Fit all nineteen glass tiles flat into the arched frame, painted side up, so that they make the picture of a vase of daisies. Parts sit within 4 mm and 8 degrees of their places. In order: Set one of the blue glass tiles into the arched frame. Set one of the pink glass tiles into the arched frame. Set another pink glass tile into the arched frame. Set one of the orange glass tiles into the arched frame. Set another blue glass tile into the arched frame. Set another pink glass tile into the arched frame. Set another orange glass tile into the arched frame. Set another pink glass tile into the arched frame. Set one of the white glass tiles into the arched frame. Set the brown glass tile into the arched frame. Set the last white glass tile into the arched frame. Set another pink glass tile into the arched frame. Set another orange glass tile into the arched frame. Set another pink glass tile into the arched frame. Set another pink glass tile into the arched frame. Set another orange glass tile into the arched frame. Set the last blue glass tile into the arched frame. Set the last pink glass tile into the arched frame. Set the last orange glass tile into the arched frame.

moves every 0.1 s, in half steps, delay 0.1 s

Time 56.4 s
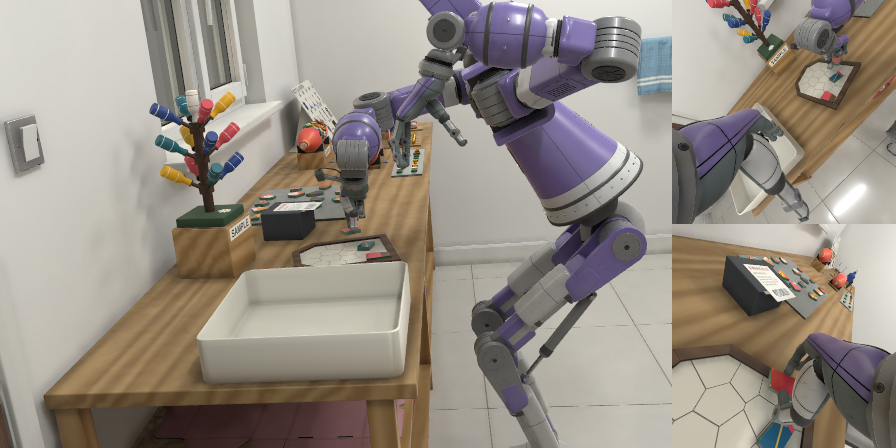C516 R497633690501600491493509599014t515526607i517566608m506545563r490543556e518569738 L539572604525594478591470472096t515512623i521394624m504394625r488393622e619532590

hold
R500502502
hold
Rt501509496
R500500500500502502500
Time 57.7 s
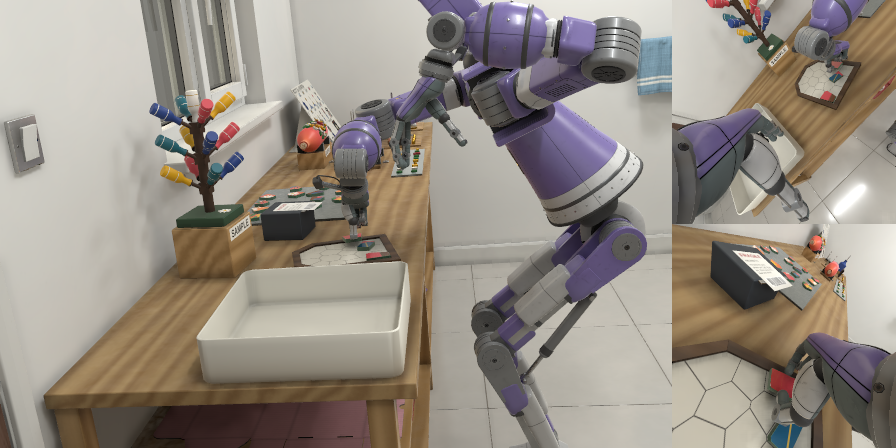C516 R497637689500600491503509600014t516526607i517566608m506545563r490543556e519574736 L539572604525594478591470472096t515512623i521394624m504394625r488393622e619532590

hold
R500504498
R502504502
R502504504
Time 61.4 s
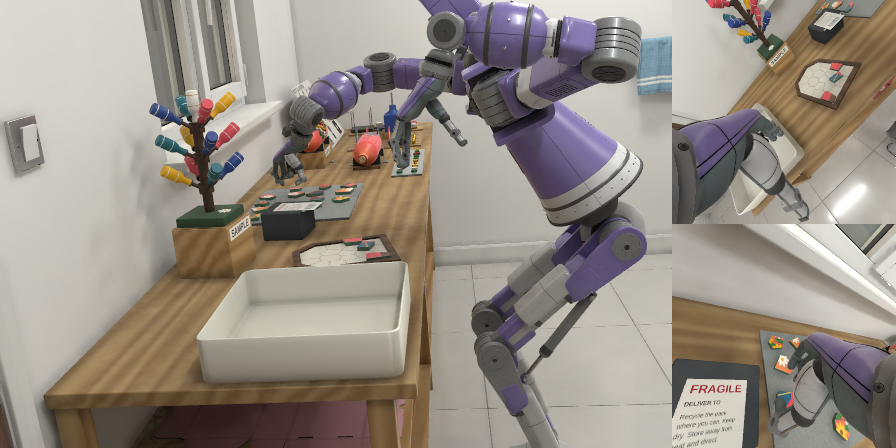C516 R455616758508599493426510566031t516515607i516579608m506543574r490540566e528549791 L539572604525595478591470472096t515512623i521394624m504394625r488393622e619532590

R453568576502472502500
R467564551500482502500
R481550530500490500500e499524494
R491538513500494500500
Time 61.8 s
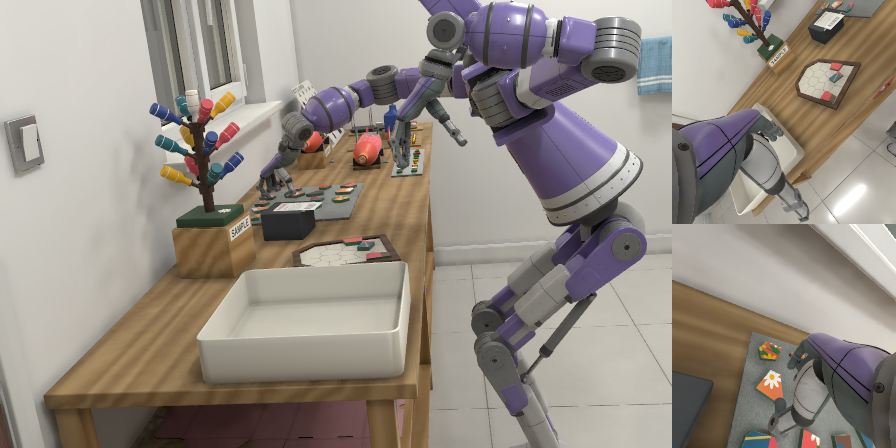C516 R446628775509600495414510550031t516515607i516579608m506543574r490540566e530558795 L539572604525594478591470472096t515512623i521394624m504394625r488393622e619532590

R496526504
R498518500
hold
hold
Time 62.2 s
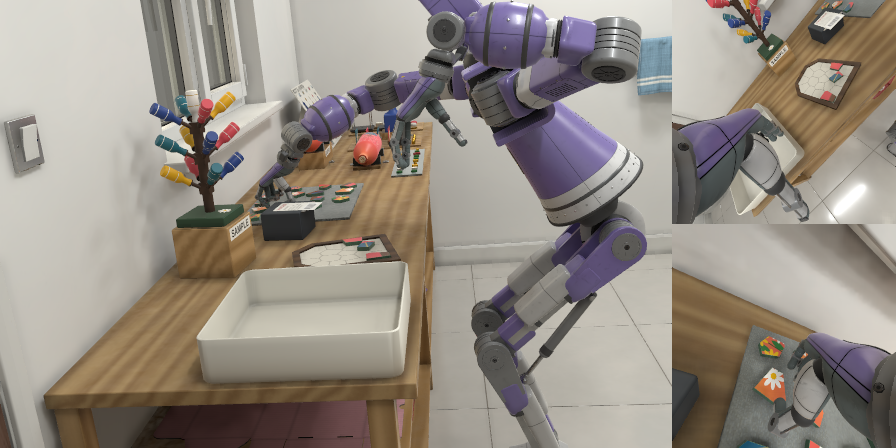C516 R444636778509600496412510547031t516515607i516579608m506543574r490540566e529561793 L539572604525594478591470472096t515512623i521394624m504394625r488393622e619532590

hold
R499510494
R495522489
R497524492
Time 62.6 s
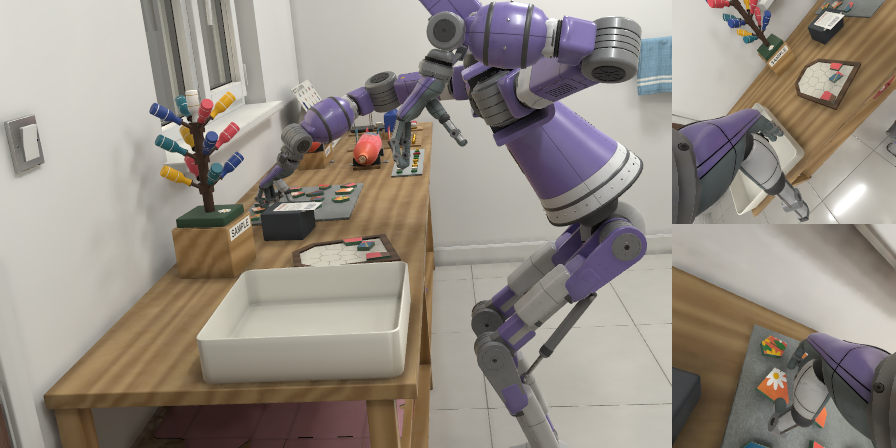C516 R444637777509600496412510547031t516515607i516579608m506543574r490540566e529562793 L539572604525594478591470472096t515512623i521394624m504394625r488393622e619532590

R498518496
R500508500
R500502500
hold
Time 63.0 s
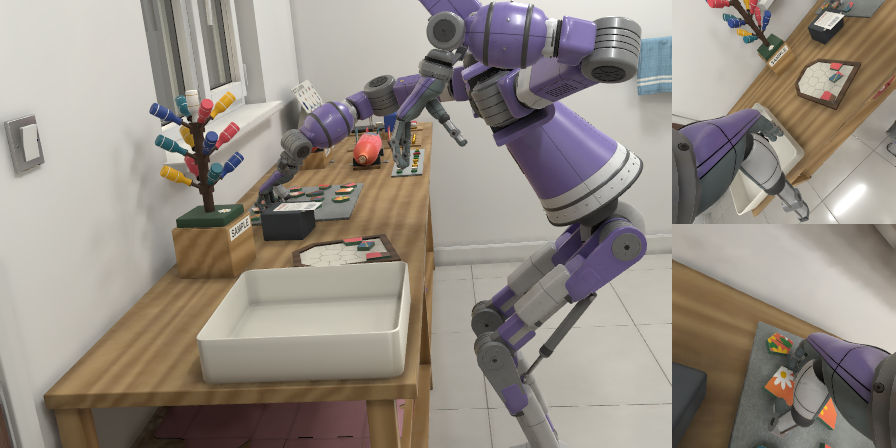C516 R443640776509600496412510547031t516515607i516579608m506543574r490540566e528564791 L539572604525594478591470472096t515512623i521394624m504394625r488393622e619532590

hold
Rt500505499i500495499
R500502500
hold
Rt500500499i500499500
Rt500504499i500496499m500500499r500500499
Rt501507499i501493498m500500497r500500497
Rt501510498i502491497
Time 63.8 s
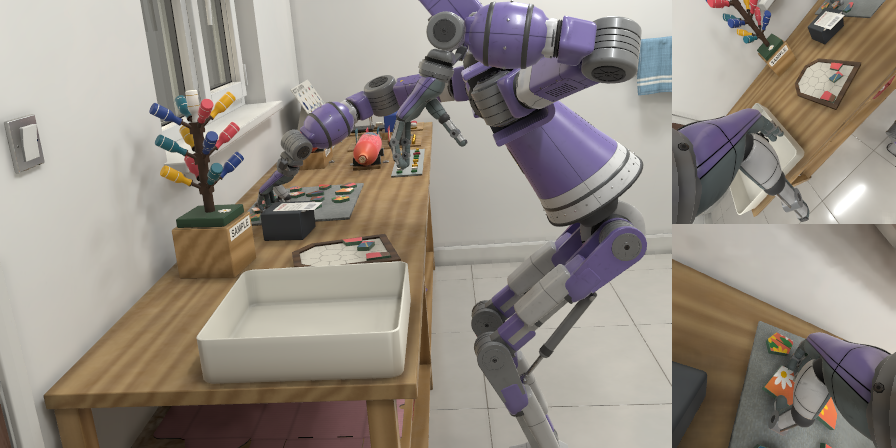C516 R443641776509600496412510547026t516518606i516575607m506543574r490540566e528564791 L539572604525594478591470472096t515512623i521394624m504394625r488393622e619532590

Rm500500497r500500497
Ri501490497m500500497r500500497
Rm500500497
R500494500m500500497r500501497
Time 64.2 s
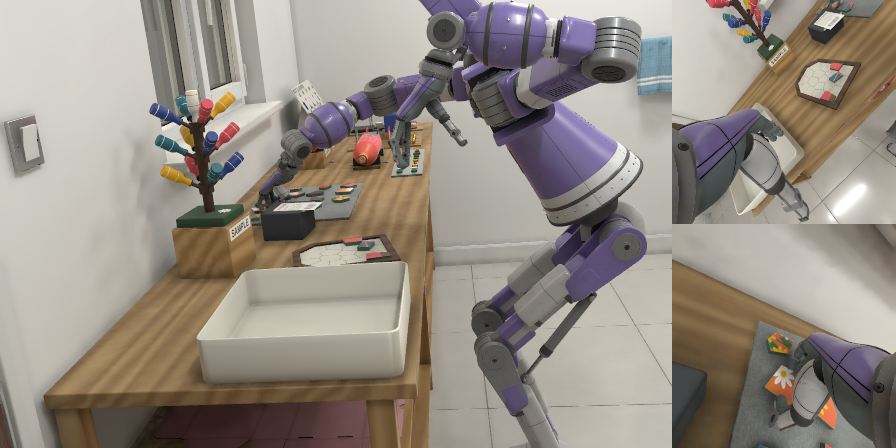C516 R443641776509600496412510547026t516519607i517576607m506543570r490540562e528564791 L539572604525594478591470472096t515512623i521394624m504394625r488393622e619532590

R500484500m500500497r500501497
R506476499500496500500
R520478496500490500500t500510497m500500497r500501497
R541480492500480500500
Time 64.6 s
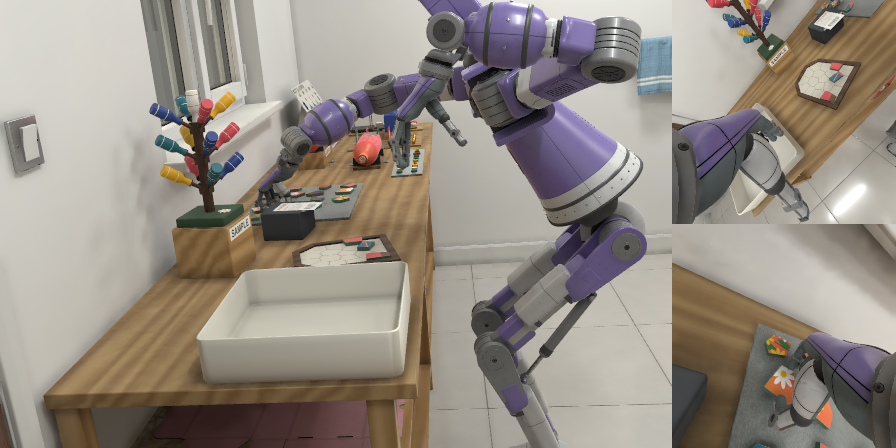C516 R443638776509600496412510546026t517519607i516575607m506543566r490541559e528563792 L539572604525594478591470472096t515512623i521394624m504394625r488393622e619532590

R563480488500466500500e545472560
R586480480498452500500m500501499r500501499e562470572
R607480474498440500500e573476575
R617482469500432500500e580480570
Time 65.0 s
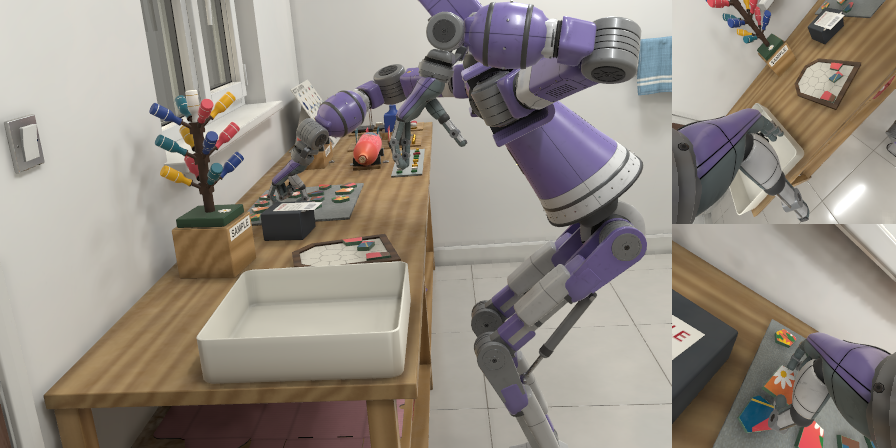C516 R457633773509600498403509523026t517519607i516575607m506544564r490542556e538558804 L539572604525594478591470472096t515512623i521394624m504394625r488393622e619532590

R622484465500424498500
R620484465500420498500
R616486462498416498500
R610488462498410498500
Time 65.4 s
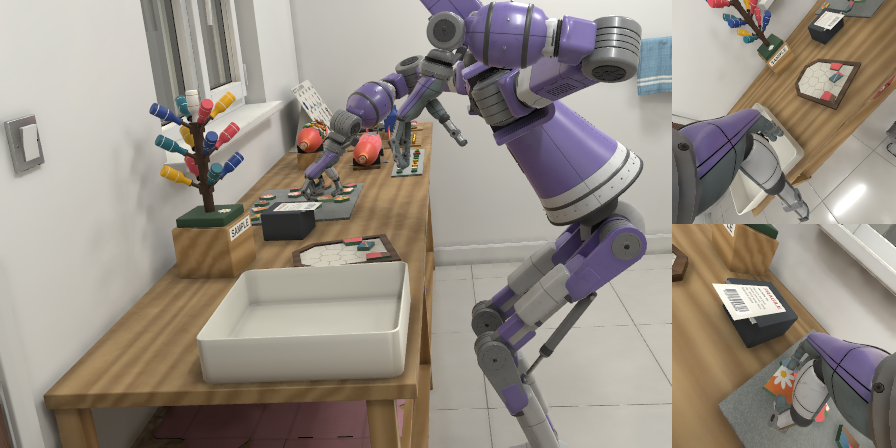C516 R482630766508600504405509470026t517519607i516575607m506544563r490543556e555554818 L539572604525594478591470472096t515512623i521394624m504394625r488393622e619532589

R598490461498410498500e540492520
R584492462500410498500e517496508
R572494462500410498500
R559496465498416498500
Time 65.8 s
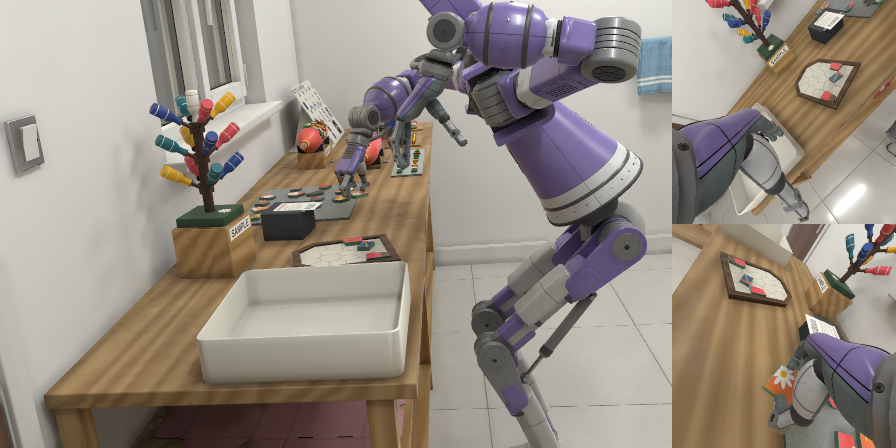C516 R503627758504600509443510418026t517519607i516575607m506544563r490543556e564554822 L539572604525594478591470472096t515512623i521394624m504394625r488393622e619532590

R545498468498426498500e473500487
R528498475500442498500
R518498484500458498500
R509500491498476498500
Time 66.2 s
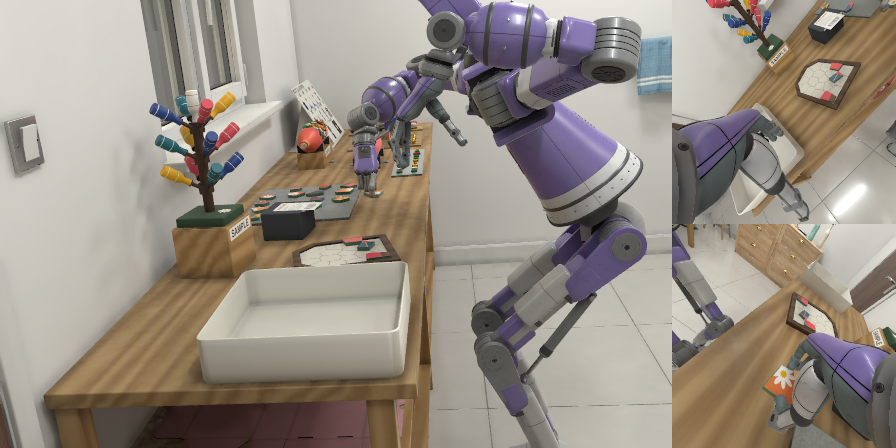C516 R513627751500600510494510401026t517519607i516575607m506544563r490543556e561554821 L539572604525594478591470472096t515512623i521394624m504394625r488393622e619532590

hold
R500500498500498500500
hold
R500500500
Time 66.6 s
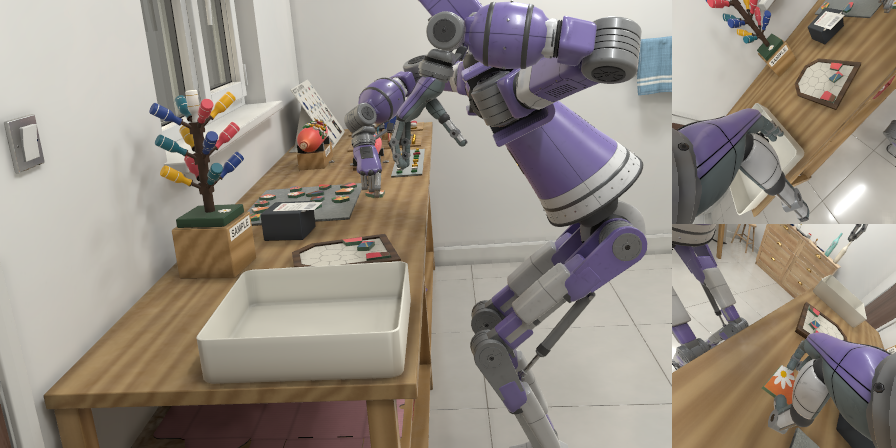C516 R514627750500600509505509401026t517519607i516575607m506544563r490543556e559555820 L539572604525594478591470472096t515512623i521394624m504394625r488393622e619532590

B500501504
B501506516
B502512532
B503518547
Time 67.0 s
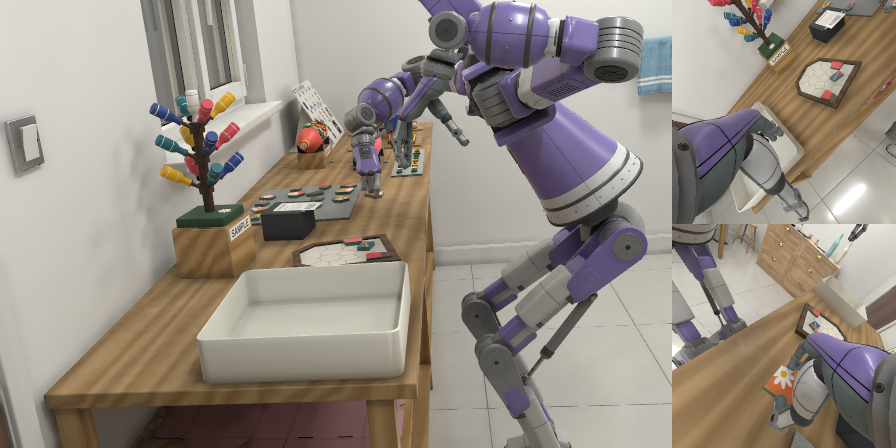C516 R513627748499600509507509401026t517519607i516575607m506544563r490543556e556555818 L541571603525594479592470474096t515512623i521394624m504394625r488393622e621532589

B503522559
B503525567
B504525568
B504525566
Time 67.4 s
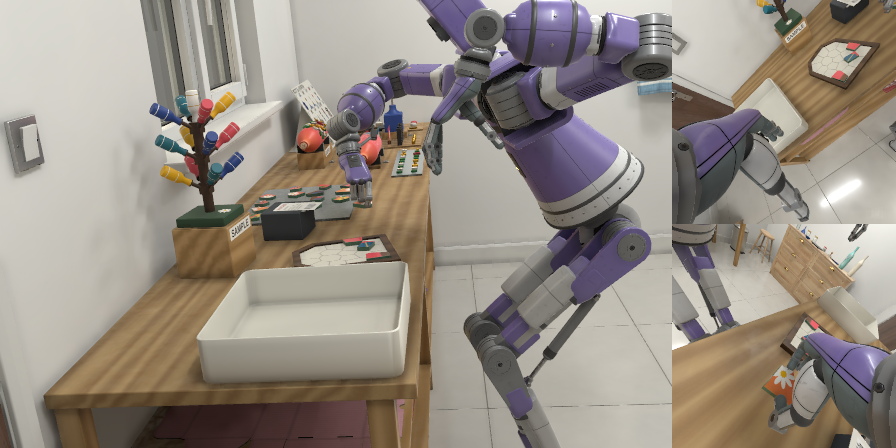C516 R504627722498600509523509403026t517519607i516575607m506544563r490543556e536555799 L555572584528594483595470489096t515512623i521394624m504394625r488393622e636533584

B503522559
B502517546
B501511532
B501505515
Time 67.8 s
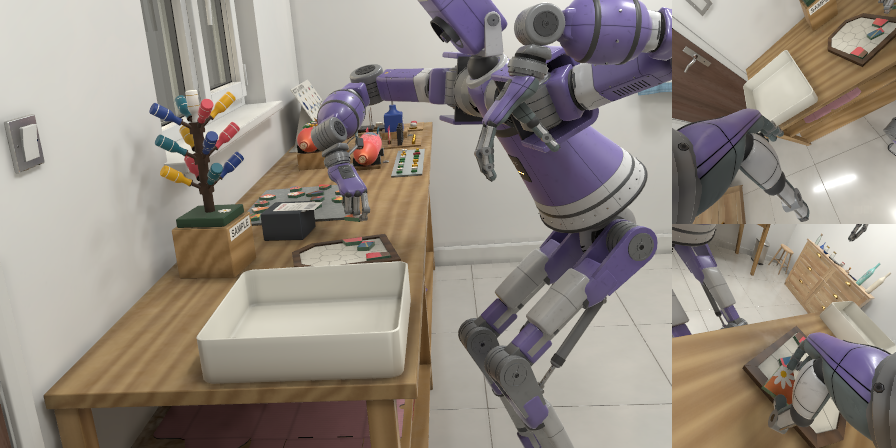C516 R500627696496600509539510408026t517519607i516575607m506544563r490543556e517555775 L572572567530595488595470504096t515512623i521394624m504394625r488393622e654533581

hold
hold
hold
hold
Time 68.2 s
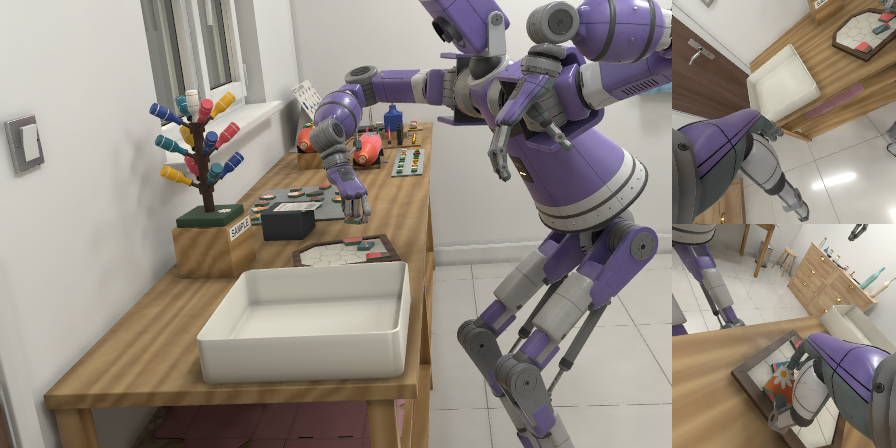C516 R499627690496600509542509410026t517519607i516575607m506544563r490543556e514555771 L577572564531594489595470508096t515512623i521394624m504394625r488393622e657533581

hold
Rt499510497m500501499
hold
hold
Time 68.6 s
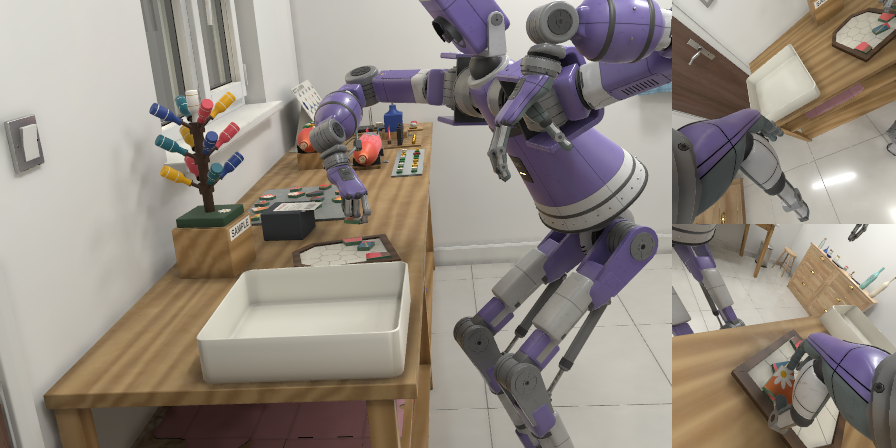C516 R500627690496600508542509410026t516519607i516576607m506545563r490543556e515555772 L577572564531594489595470508096t515512623i521394624m504394625r488393622e657532581

R504500498500488500500
R509500495500474500500
R513500489500456500500
R513500485500440500500
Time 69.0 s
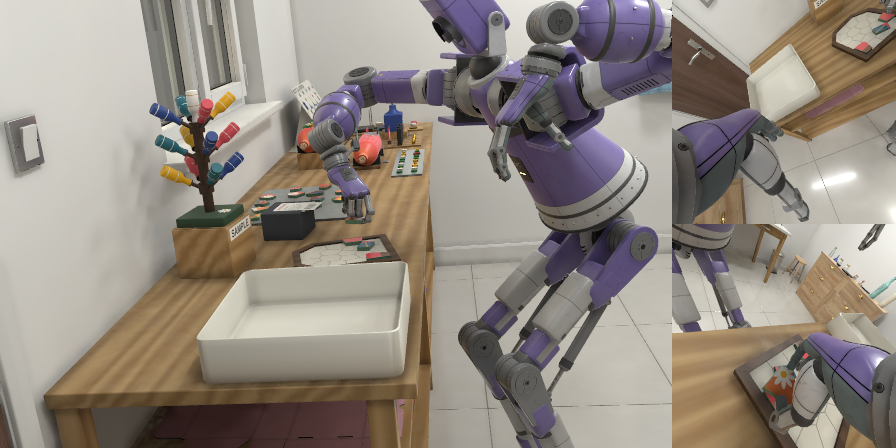C516 R500627690495600508550509414026t516519607i516576607m506545562r490543556e513555770 L577572564531594489595470508096t515512623i521394624m504394625r488393622e657532581

R508500477500424500500e456498436
R503500468500410500500e448498413
R492498461502406500500e449500401
R480498456500408500500e456502393
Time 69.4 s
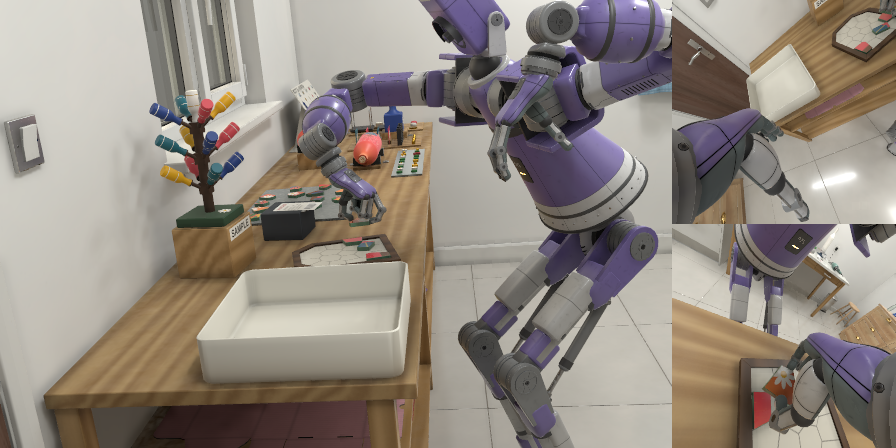C516 R502627684491600503592509462026t516519607i516576607m506545562r490543556e504555757 L577572564531594489595470508096t515512623i521394624m504394625r488393622e657533581

R467500447500406500500e463502382
R455504442500406502500e472504373
R442510432500404502500e481508360
R432514429500406502500e495510363
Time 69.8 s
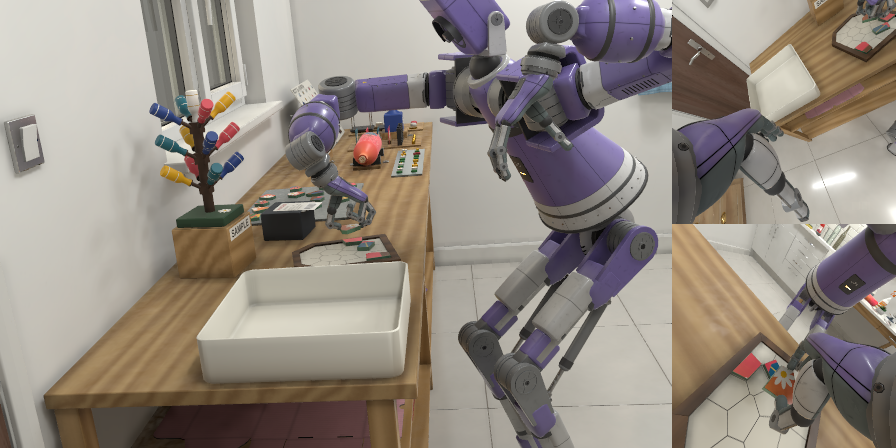C516 R494627672491600497595509530026t516519607i516576607m506545562r490543556e496556732 L577572564531594489595470509096t515512623i521394624m504394625r488393622e657532581

R430518431500418502500e506516372
R435520440500432502500e514516391
R452522457500452502500
R466522473500468504500
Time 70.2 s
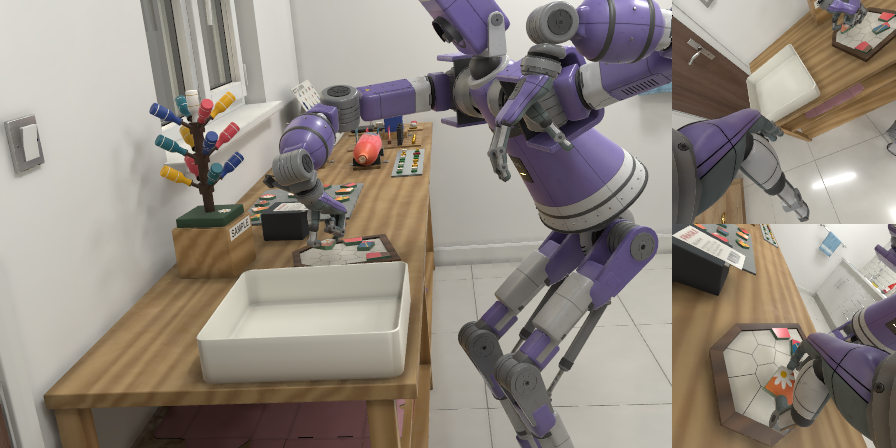C516 R480631658496600493564509576026t516519607i516576607m506545562r490543556e497559705 L577572564531594489595470508096t515512623i521394624m504394625r488393622e657533581

R481522488500486504500
R492518497
R498510500
hold
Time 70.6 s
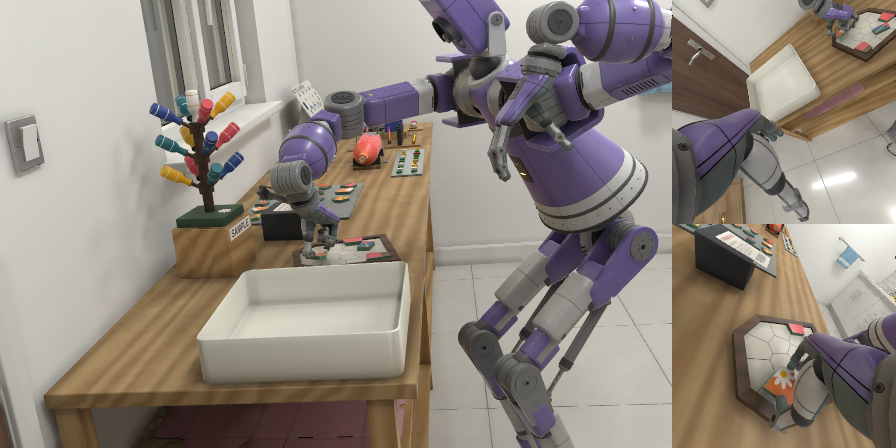C516 R477635655495600492556509582026t516519607i516576607m506545562r490543556e499563698 L577572564531594489595470508096t515512623i521394624m504394625r488393622e657533581

hold
hold
R500504500
R500510498500504500500
R502512498
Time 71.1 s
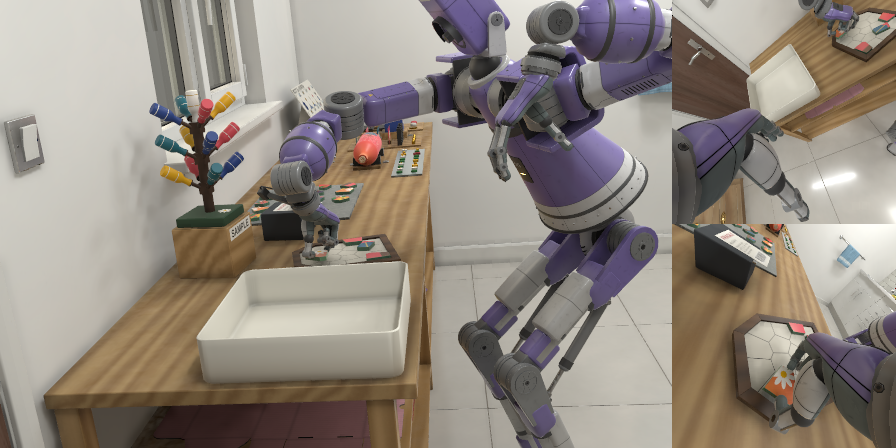C516 R477635655495600492556510582026t516519607i516576607m506545562r490543556e499563698 L577572564531594489595470508096t515512623i521394624m504394625r488393622e657533581

R502510500
R500506502
R500506502
R500506502
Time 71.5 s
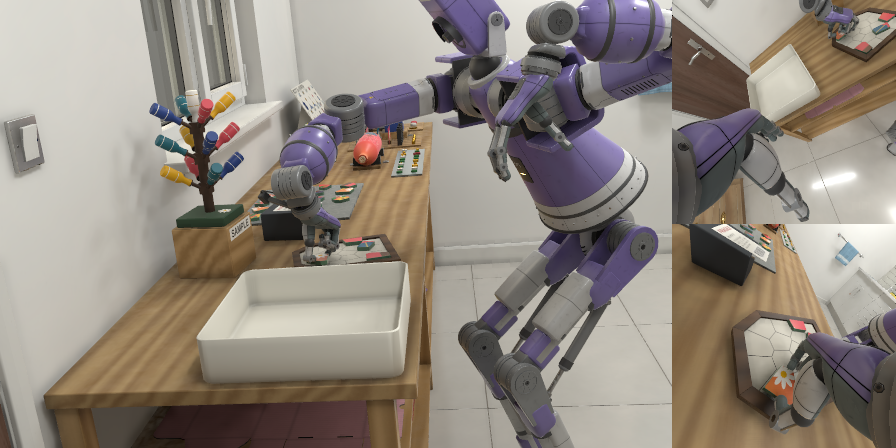C516 R477638655495600492557509581026t516519607i516576607m506545562r490543556e499564697 L577572564531594489595470508096t515512623i521394624m504394625r488393622e657533581

R500506500
R500504498
R500504498
hold
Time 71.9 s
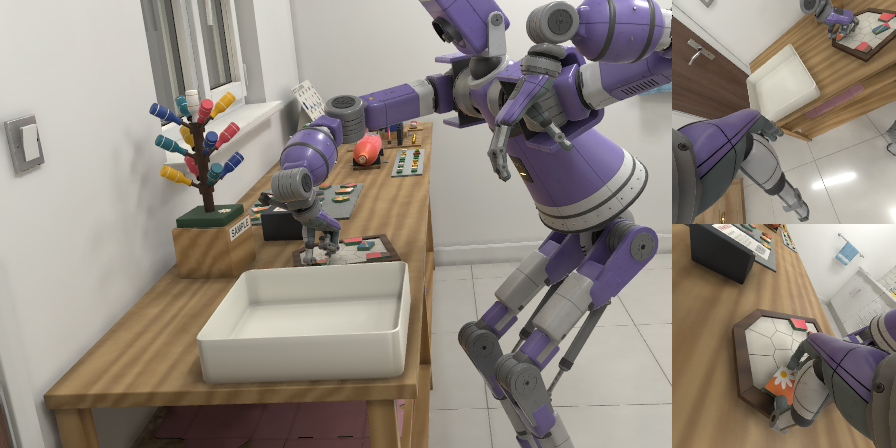C516 R477639655495600492557509581026t516519607i516576607m506545562r490543556e499565697 L577572564531594489595470508096t515512623i521394624m504394625r488393622e657533581

hold
hold
Rt500505498i501495499
Rt500499500i500499500
Rt499499500i500501500
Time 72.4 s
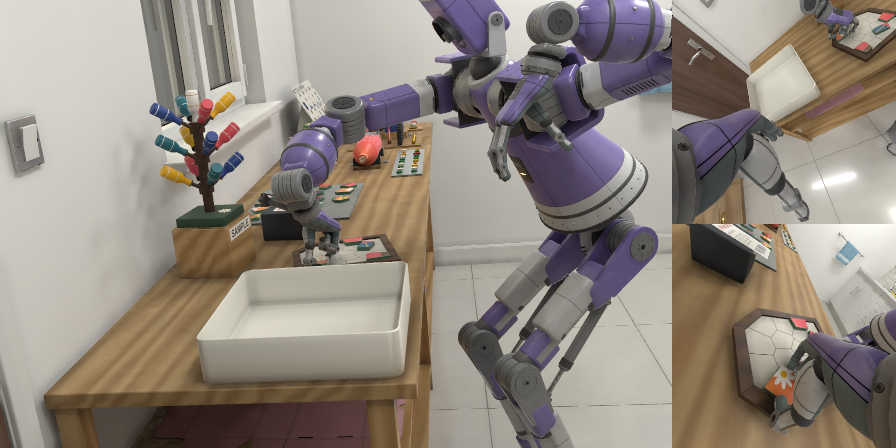C516 R477639655495600492557509581026t516519607i516576608m506545562r490543556e499565697 L577572564531594489595470508096t515512623i521394624m504394625r488393622e657533581

Rt499498501i500502500
Rt499498501i499503501
Rt500498501m500499502r500499502
Rt501498500m500499505r500499505
Rm500499506r500499505
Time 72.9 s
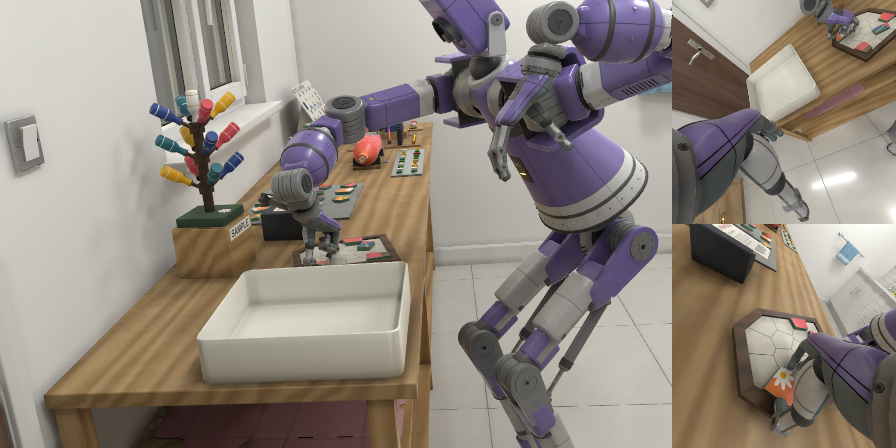C516 R477639655495600492557509581030t515516608i516578608m506545563r490543556e499565697 L577572564531594489595470508096t515512623i521394624m504394625r488393622e657533581

R500494500m500500506r500499505
R500486500m500500506r500499505
R500478502500504500500m500500505r500499505
R504470504500512500500
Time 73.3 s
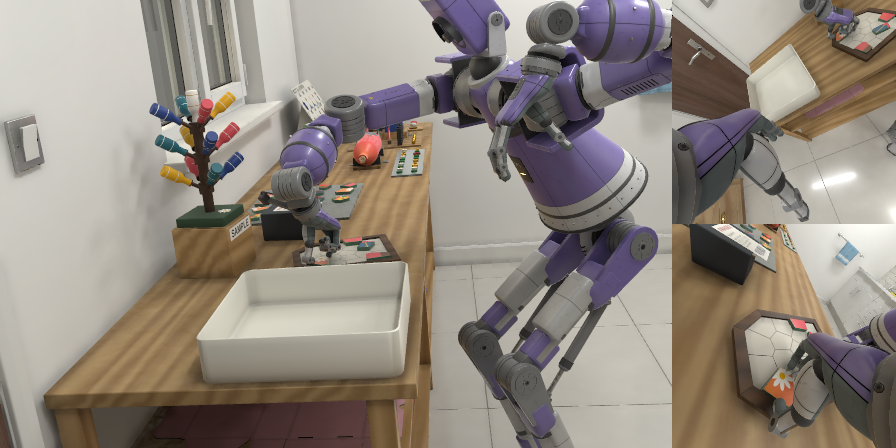C516 R477638655495600492558510581031t516515608i516579609m506544571r490541563e499565697 L577572564531594489595470508096t515512623i521394624m504394625r488393622e657533581

R507464513500528500500e492476525
R512460521500548500500m500500501e488474543
R513458531500566500500e486480565
R517462538500582498500e488484585
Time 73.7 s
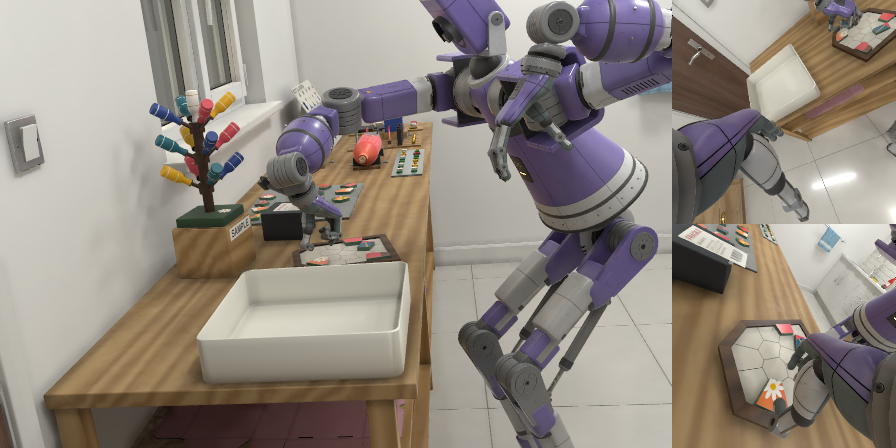C516 R479630658492599494573510567031t516515608i516579609m506544574r490540566e497560703 L577572564531594489595470508096t515512623i521394624m504394625r488393622e657532581

R514464539498590498500e491484596
R514468539500592500500e497484600
R512474539500590500500e505484603
R508476539500592498500e514486608
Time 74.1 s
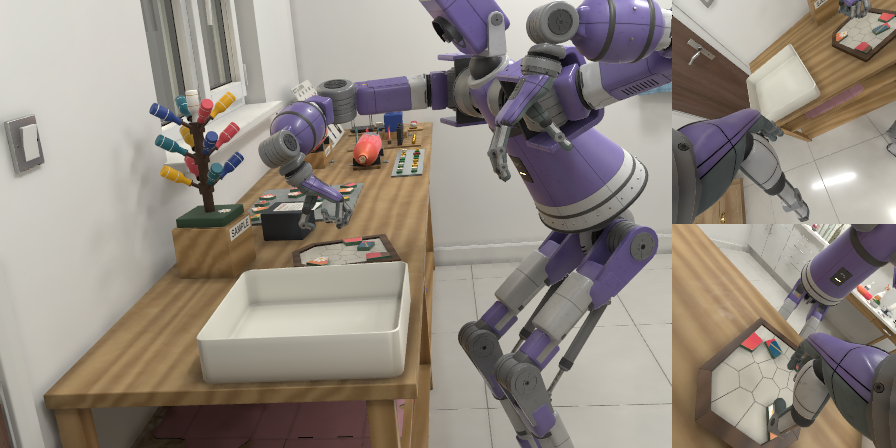C516 R482622666490599499599510510031t516515608i516579609m506544574r490540566e495556723 L577572564531594489595470508096t515512623i521394624m504394625r488393622e657533581

R506478539498592498500e521484604
R505482537498590498500e529484603
R503484536500592498500e533486595
R499486538500594498500e540486592
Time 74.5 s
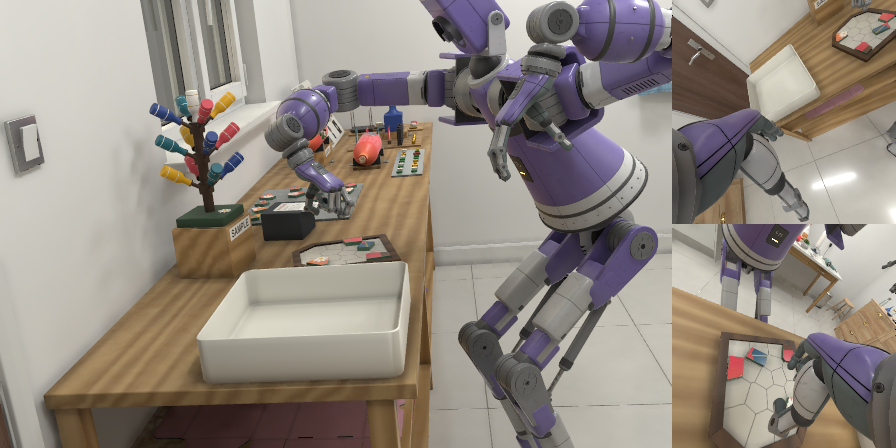C516 R483618674491599504587510452031t516515608i516579609m506544574r490540566e499553745 L577572564531594489595470508096t515512623i521394624m504394625r488393622e657532581

R497486536500592500500e546484589
R495490536500590500500e545482578
R493492535500592500500e550482571
R491492535500594500500e547482559
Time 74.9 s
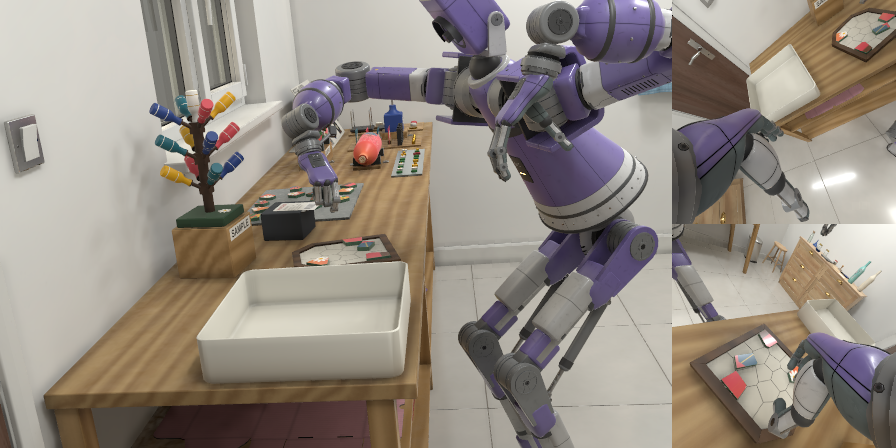C516 R483615683497599510529510405031t516515608i516579609m506544574r490540566e509549763 L577572564531594489595470508096t515512623i521394624m504394625r488393622e657533581

R489494531498586500500e538484542
R490498525498576498500
R492500519500558498500
R493498515500542500500
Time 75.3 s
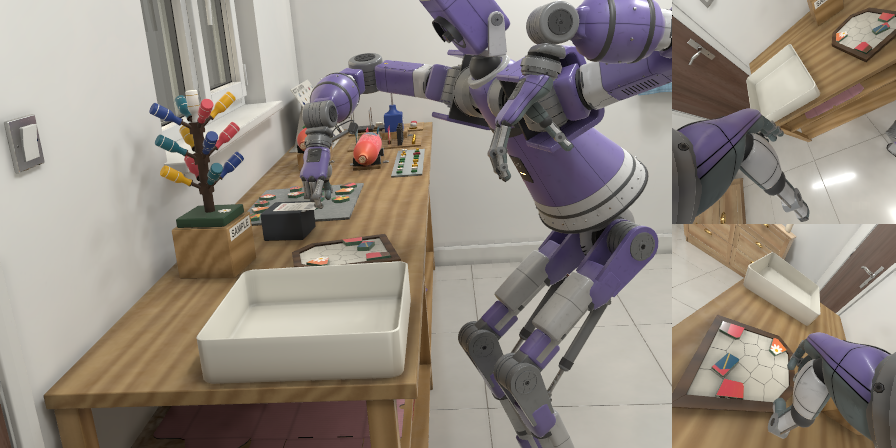C516 R481614690503600509467509406031t516515608i516579609m506544574r490540566e517546773 L577572565531594489595470508096t515512623i521394624m504394625r488393622e657533581

R495500510500526500500
hold
R498500500
hold
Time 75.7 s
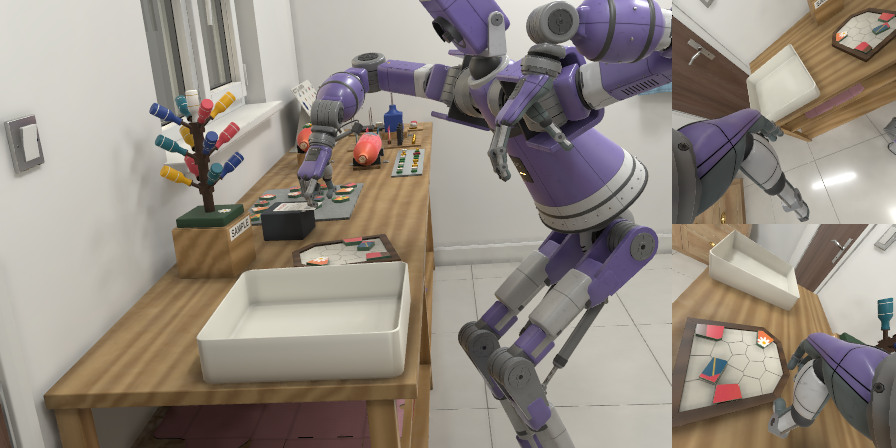C516 R480614692505600508448509415031t516515608i516579609m506544574r490540566e519546775 L577572564531594489595470508096t515512623i521394624m504394625r488393622e657533581

hold
B500499499
B500495495
B499489489
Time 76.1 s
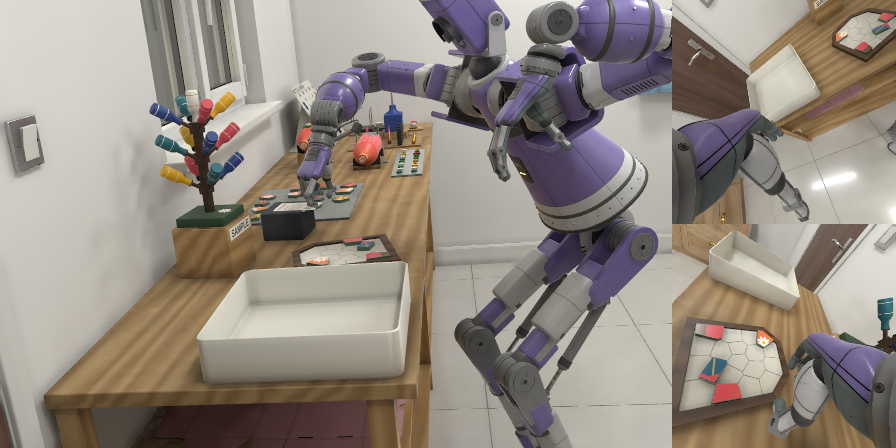C516 R480614692505600508448509415031t516515608i516579609m506544574r490540566e519546775 L577572565531594489595470508096t515512623i521394624m504394625r488393622e657533581

B499484482
B499479477
B498474472
B498470468
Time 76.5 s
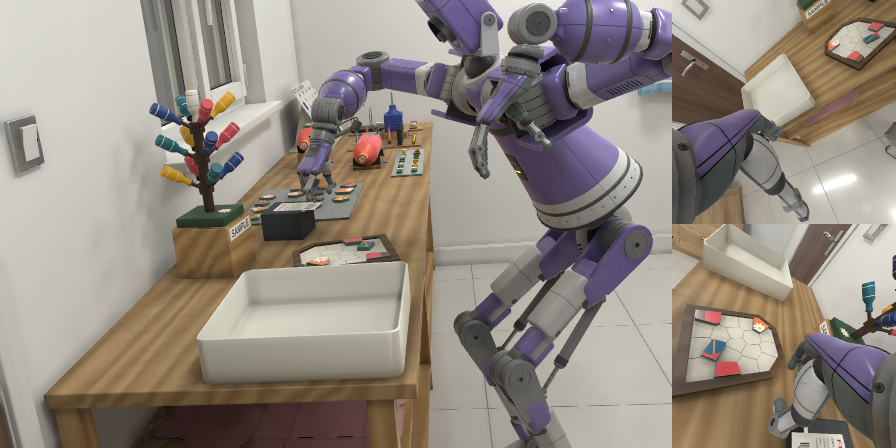C516 R480614704505600508444509418031t516515608i516579609m506544574r490540566e522546786 L571572572530594488595470504096t515512623i521394624m504394625r488393622e651533585

B498468465
B497466462
B497465461
B497463460
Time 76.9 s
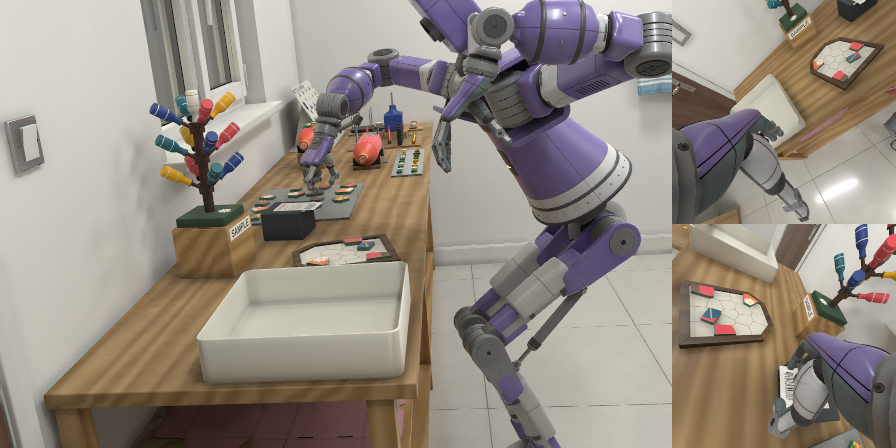C516 R481614734506600507435509425031t516515608i516579609m506544574r490540566e532546807 L555572593529594484595470492096t515512623i521394624m504394625r488393622e638533594

B497464461
B497465461
B498467463
B498470466
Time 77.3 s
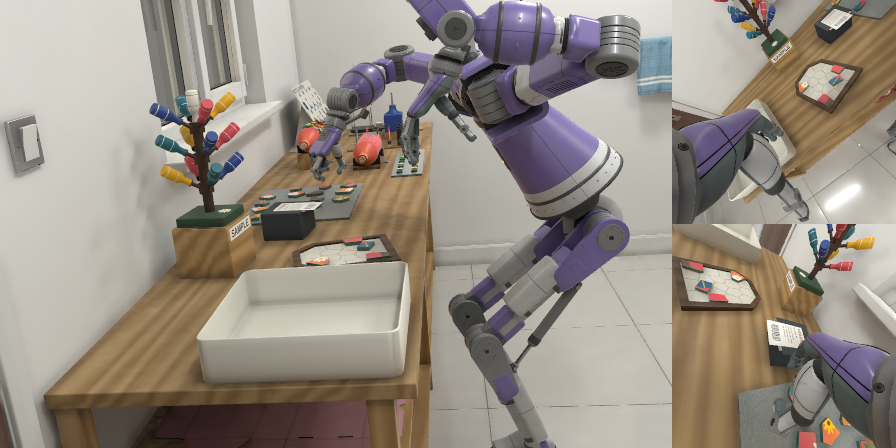C516 R486614764507600506426509433031t516515608i516579609m506544574r490540566e545546831 L543572615527594481593470481096t515512623i521394624m504394625r488393622e626532606

B498473471
B498476475
B499482480
B499487485
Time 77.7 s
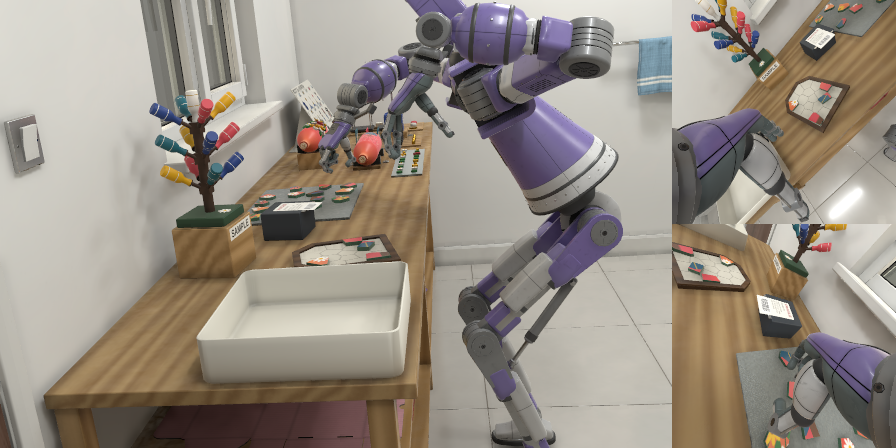C516 R492614786507600505421509440031t516515608i516579609m506544574r490540566e557546848 L536571632525594479592470473096t515512623i521394624m504394625r488393622e617532617

B500492491
hold
hold
hold
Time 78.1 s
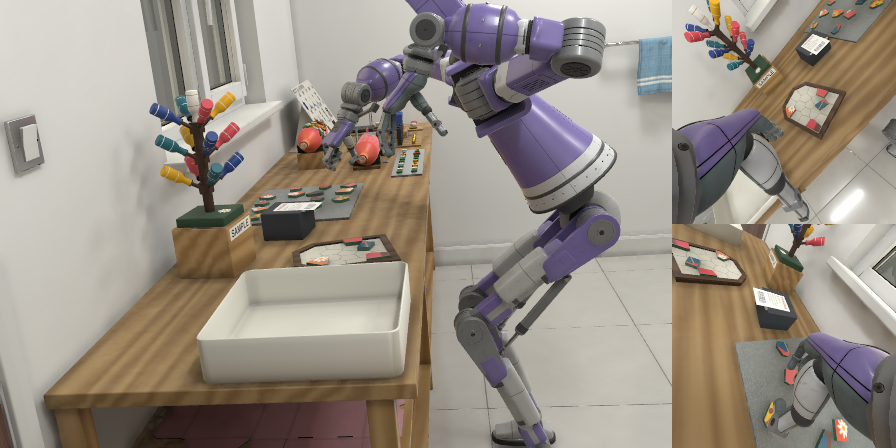C516 R494614791508600505419509441031t516515608i516579609m506544574r490540566e561546853 L534571636525594478591470471096t515512623i521394624m504394625r488393622e614533621

hold
hold
hold
hold
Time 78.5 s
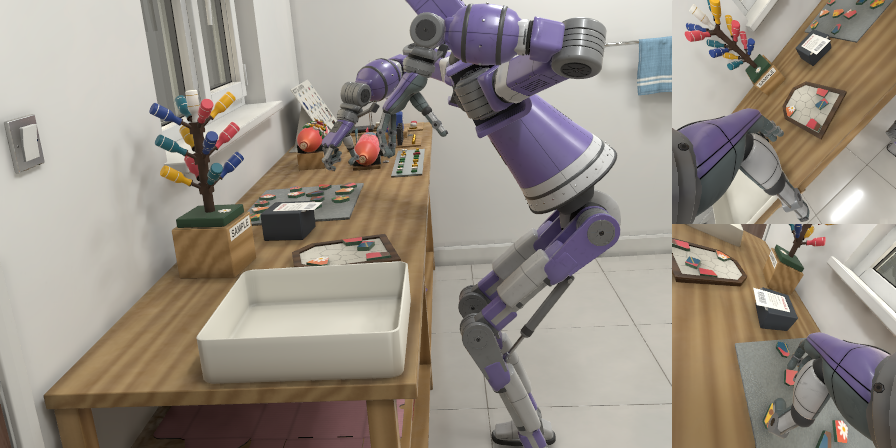C516 R493614790508600505419509441031t516515608i516579609m506544574r490540566e561546853 L534572636525594478591470471096t515512623i521394624m504394625r488393622e614533620

R500500504500512500500
R499500510500526500500
R496500518500542500500
R494502522500558500500
